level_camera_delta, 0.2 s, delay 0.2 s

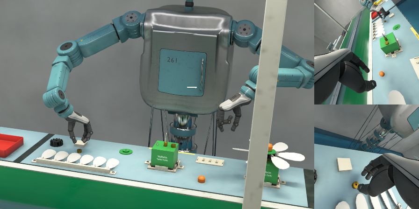R -285 754 1801, 0 100 0, 88 0 47, 22, tips 15 28 124, 24 66 125, 6 65 125. L 285 607 1617, 0 100 -1, 97 0 25, 16, tips 15 -25 124, 16 -68 125, 7 -44 74. Base. Camera 810, 1 31 95, 100 -5 0

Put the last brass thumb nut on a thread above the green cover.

R501520499500500500507t500496500i500503500m500504500 L500500500500500500499t500500500i500500500m500500500
